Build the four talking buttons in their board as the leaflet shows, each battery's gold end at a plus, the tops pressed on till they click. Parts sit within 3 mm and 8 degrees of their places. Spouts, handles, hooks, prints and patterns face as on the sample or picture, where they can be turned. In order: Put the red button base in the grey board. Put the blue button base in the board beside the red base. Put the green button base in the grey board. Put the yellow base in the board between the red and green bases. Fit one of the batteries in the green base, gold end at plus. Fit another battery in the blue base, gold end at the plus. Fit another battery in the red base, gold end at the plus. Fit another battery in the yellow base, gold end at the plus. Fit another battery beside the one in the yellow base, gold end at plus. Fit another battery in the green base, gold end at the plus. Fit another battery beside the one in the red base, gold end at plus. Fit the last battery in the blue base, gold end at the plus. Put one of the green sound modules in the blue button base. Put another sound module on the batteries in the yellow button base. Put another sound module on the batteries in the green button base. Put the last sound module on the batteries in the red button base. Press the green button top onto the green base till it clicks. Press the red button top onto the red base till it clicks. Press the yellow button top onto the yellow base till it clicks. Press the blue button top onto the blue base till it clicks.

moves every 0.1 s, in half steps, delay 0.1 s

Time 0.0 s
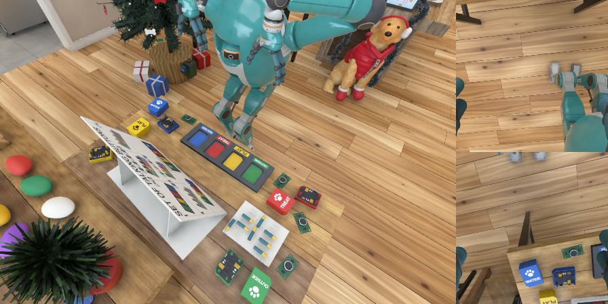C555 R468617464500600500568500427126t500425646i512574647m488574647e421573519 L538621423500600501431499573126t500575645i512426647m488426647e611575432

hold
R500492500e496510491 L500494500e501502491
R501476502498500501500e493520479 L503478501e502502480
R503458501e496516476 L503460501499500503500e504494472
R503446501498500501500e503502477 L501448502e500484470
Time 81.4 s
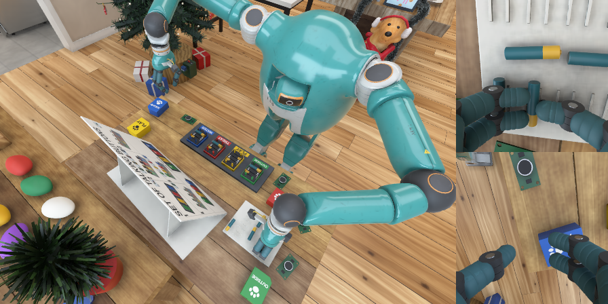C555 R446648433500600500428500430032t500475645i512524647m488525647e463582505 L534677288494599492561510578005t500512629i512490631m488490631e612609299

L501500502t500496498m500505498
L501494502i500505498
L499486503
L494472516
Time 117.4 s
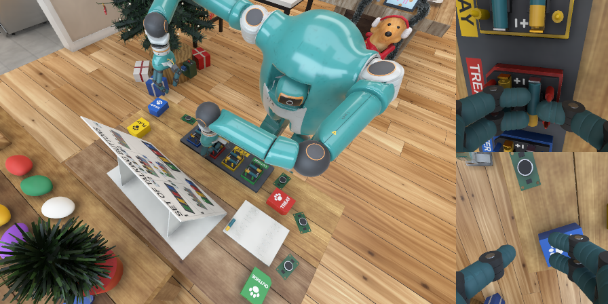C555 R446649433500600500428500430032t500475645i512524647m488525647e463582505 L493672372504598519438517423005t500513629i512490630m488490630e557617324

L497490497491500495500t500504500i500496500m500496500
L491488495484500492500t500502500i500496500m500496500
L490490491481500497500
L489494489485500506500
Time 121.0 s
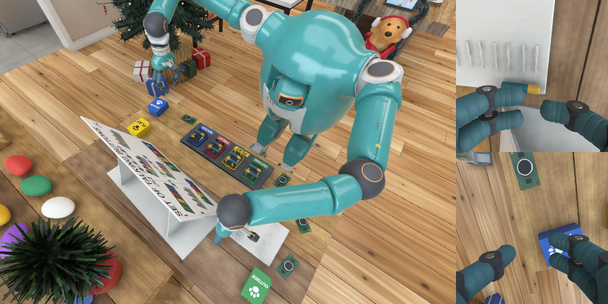C555 R446648433500600500428500430032t500475645i512524647m488525647e463582505 L505671299498599515438511422014t500516629i512485631m488485631e580612307

hold
hold
hold
hold
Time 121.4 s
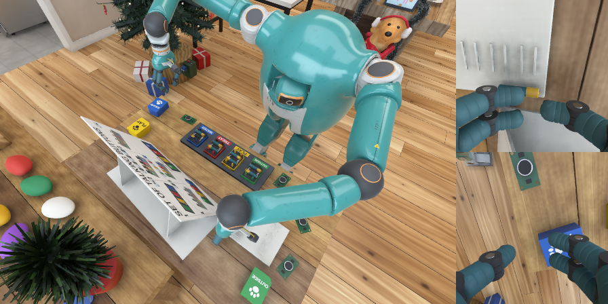C555 R446648433500600500428500430032t500475645i512524647m488525647e463582505 L505672299498599514438510422014t500516629i512485631m488485631e580612307

L498506501501500497500
L497514499502502495500
L496520500
L497522499
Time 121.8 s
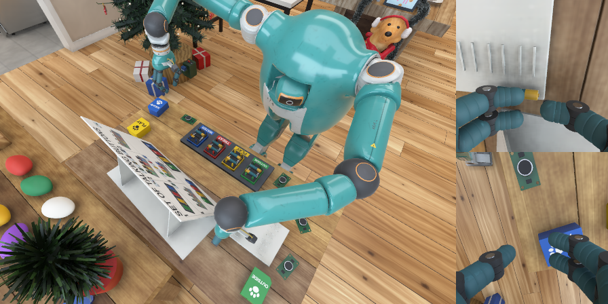C555 R446648433500600500428500430032t500475645i512524647m488525647e463582505 L505674299501599515438512423014t500516629i512485631m488485631e577613308

L500518500
L503512501
L504506505
L508502508
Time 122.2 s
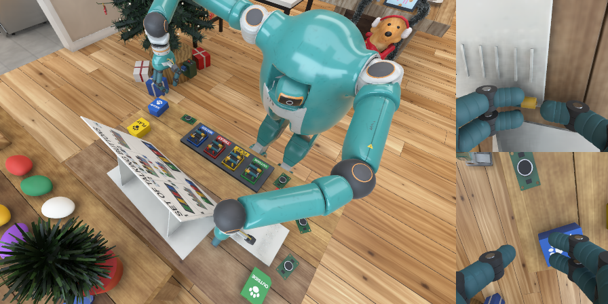C555 R446648433500600500428500430032t500475645i512524647m488525647e463582505 L505677299501599515438512423014t500516629i512485631m488485631e578615309

L513500516
L519500525
L523498529
L525498533
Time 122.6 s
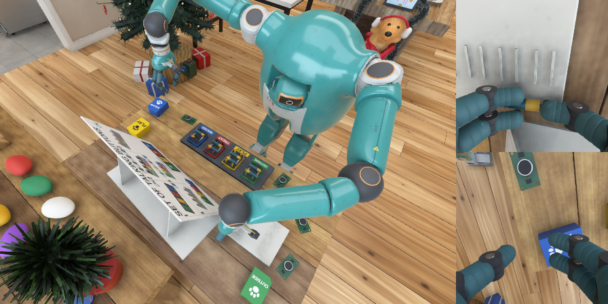C555 R446648433500600500428500430032t500475645i512524647m488525647e463582505 L509677304501599515438512423014t500516629i512485631m488485631e583615306

L525500533
L522500527500500500500
L517500519
L509500511
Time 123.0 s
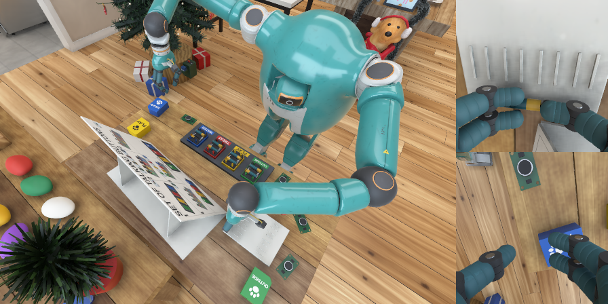C555 R446648433500600500428500430032t500475645i512524647m488525647e463582505 L514677310501599515438512423014t500516629i512485631m488485631e589615304

hold
L501500502
hold
hold
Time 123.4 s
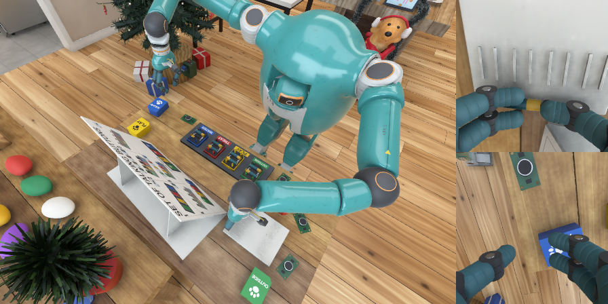C555 R446648433500600500428500430032t500475645i512524647m488525647e463582505 L514677310501599515438512423014t500516629i512485631m488485631e589615304

hold
hold
L498498496
L496494495
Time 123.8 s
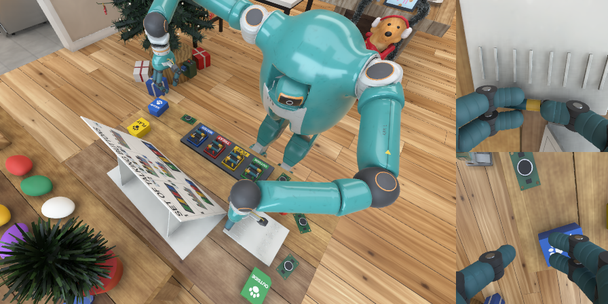C555 R446648433500600500428500430032t500475645i512524647m488525647e463582505 L514677310501599515438512423014t500516629i512485631m488485631e589615304

L497484497
L500476500
L501480502
L502490504500498500500
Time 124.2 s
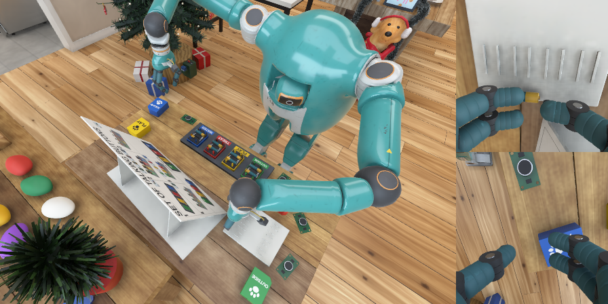C555 R446648433500600500428500430032t500475645i512524647m488525647e463582505 L514673310501599515438512423014t500516629i512485631m488485631e589613304

L502494506498486501500
L505494507497470499500
L506494508495446498500
L505492507493422499500
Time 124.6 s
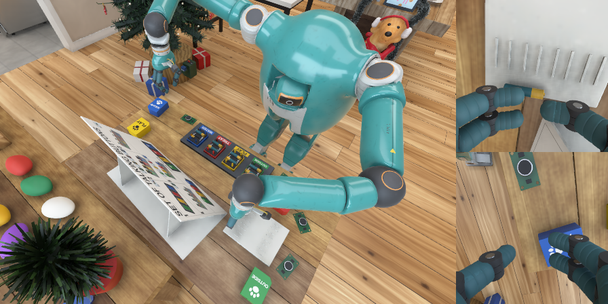C555 R446648433500600500428500430032t500475645i512524647m488525647e463582505 L515672311498599512457510410014t500516629i512485631m488485631e591613303

L505492507492412497500e517488493
L506494508493410494500e507488497
L503494507495408493500e500492500
L500496504495408493500e494496500
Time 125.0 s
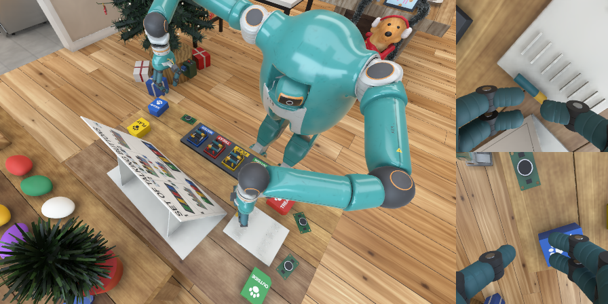C555 R446648433500600500428500430032t500475645i512524647m488525647e463582505 L516670313495600503531504405014t500516629i512485631m488485631e594611302

L499500503497408493500
L499500503499412492500
L500498500500434494500
L500502500500460496500
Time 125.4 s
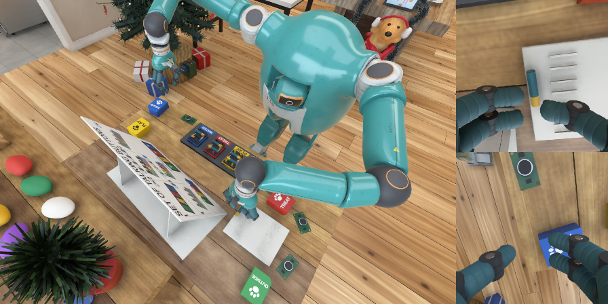C555 R446648433500600500428500430032t500475645i512524647m488525647e463582505 L516670313500600500576500436014t500516629i512485631m488485631e591611302

L500500500499480498500
hold
L500500500
hold
L500502500
L502510499
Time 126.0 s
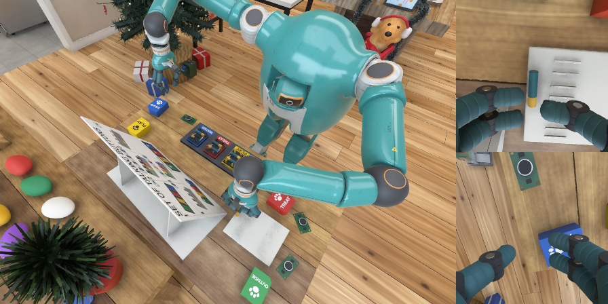C555 R446648433500600500428500430032t500475645i512524647m488525647e463582505 L516670313500600500580500440014t500516629i512485631m488485631e590611303

L502518499500498500500
L503524501
L503528501
L502524499
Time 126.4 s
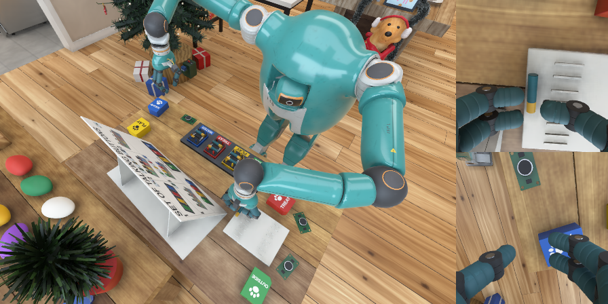C555 R446648433500600500428500430032t500475645i512524647m488525647e463582505 L516674313500600500580500441014t500516629i512485631m488485631e591613303

L499518498t500496500i500504500m500504500
L500510500i500505500m500505500
L500506500t500496500i500505500m500505500
L500502500t500496500i500505500m500505500
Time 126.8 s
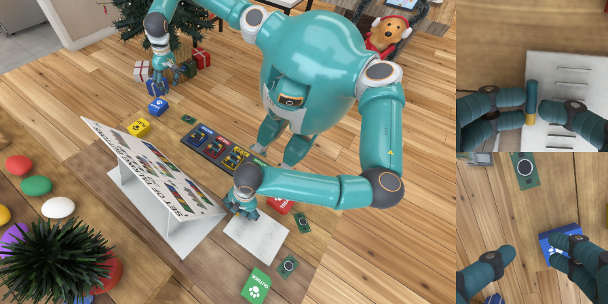C555 R446648433500600500428500430032t500475645i512524647m488525647e463582505 L516677313500600500580500441007t500513629i512489631m488489631e591615303

Lt500501500i500503500m500501500
Lt500500499i500501499m500501499
Lt500497497i500502498m500502498
L500500500t500495497i500503498m500503498
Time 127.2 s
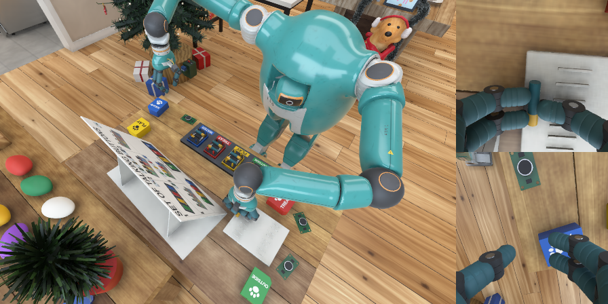C555 R446648433500600500428500430032t500475645i512524647m488525647e463582505 L516677313500600500580500441005t500513629i512491631m488491631e591615303

L500494500
L499484503t500495497i500504498m500504498
L493472514501508502500
L481462532501520502500
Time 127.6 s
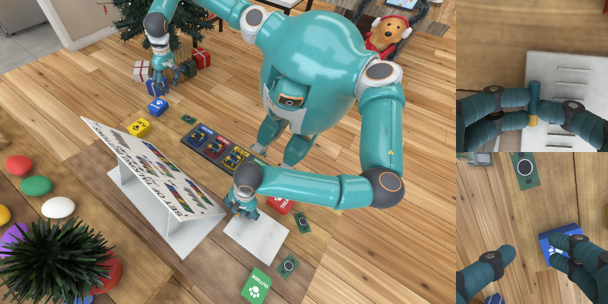C555 R446648433500600500428500430032t500475645i512524647m488525647e463582505 L516675313500600500580500440005t500512629i512491630m488491630e590613303

L463450561502538504500
L449446586503556507500
L444450599505562507500
L443460602505564507500
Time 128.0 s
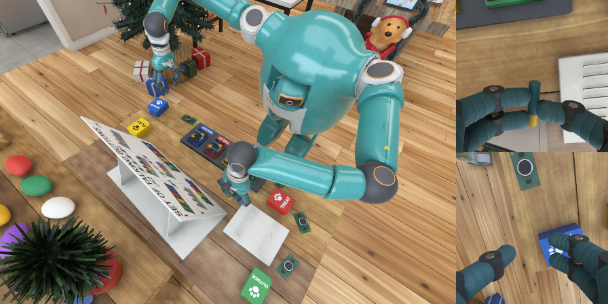C555 R446648433500600500428500430032t500475645i512524647m488525647e463582505 L506664331496600503551504414005t500512629i512491630m488491630e580610306

L442478600505564507500
L442494600507564506500
L442500600507562506500
L444500599507562506500
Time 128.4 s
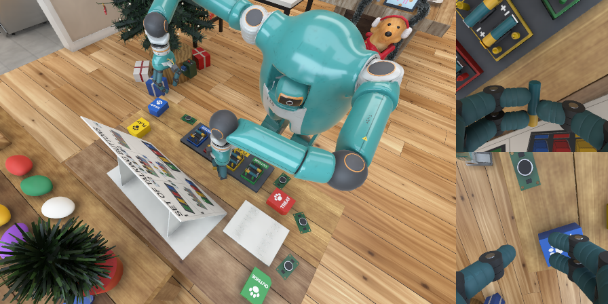C555 R446648433500600500428500430032t500475645i512524647m488525647e463582505 L496661350495600508512509401005t500512629i512491630m488491630e565610315

L444500599509564505500
L444502599508564503500
L441500598508562503500
L444502595507560501500
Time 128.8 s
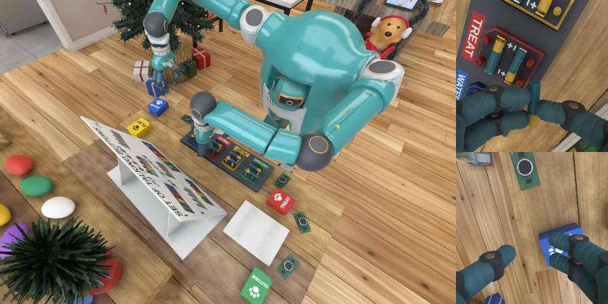C555 R446648433500600500428500430032t500475645i512524647m488525647e463582505 L482661375500599516459515410005t500512629i512491630m488491630e549610331

L460512571507546501500
L477520544504528500500
L491514519503512501500
L498504505501504502500
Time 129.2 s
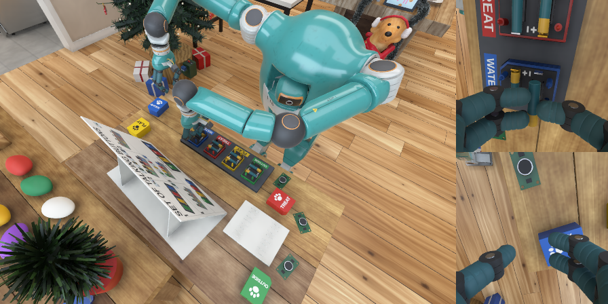C555 R446649433500600500428500430032t500475645i512524647m488525647e463582505 L476664386505598519439518423005t500512629i512491630m488491630e542611343

L499500498
hold
L499502498
L497514499
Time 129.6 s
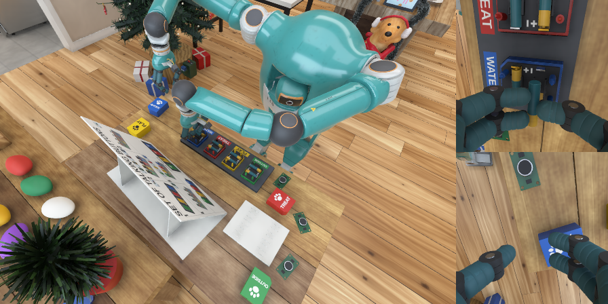C555 R446648433500600500428500430032t500475645i512524647m488525647e463582505 L476664386504598519439518423005t500512629i512491630m488491630e542611343

L494528502500498500500
L496530502
L498522501
L500514500
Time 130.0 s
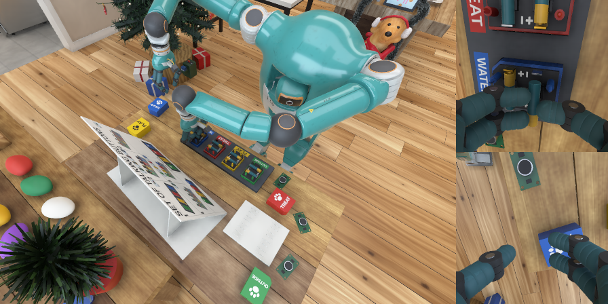C555 R446648433500600500428500430032t500475645i512524647m488525647e463582505 L475669386504598519439518423005t500512629i512491630m488491630e542613344

L500510500
L502506499
L504502498
L504504498
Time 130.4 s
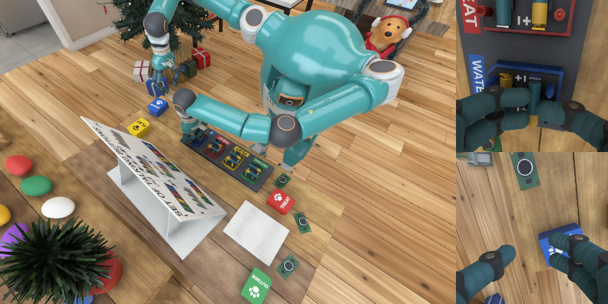C555 R446648433500600500428500430032t500475645i512524647m488525647e463582505 L475671386504598519439518423005t500512629i512491630m488491630e542614344

L502508499
L500510500
L498510501
hold
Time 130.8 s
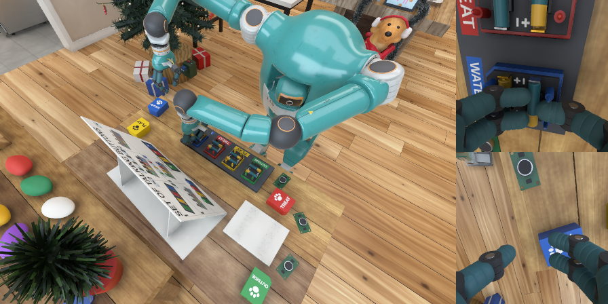C555 R446648433500600500428500430032t500475645i512524647m488525647e463582505 L475672386504598519439517423005t500512628i512490630m488490630e542615344

hold
hold
L500504500t500498499i500502499m500502499
L500500500t500500501i500501500m500501500
L500498500t500502500i500499500m500499500
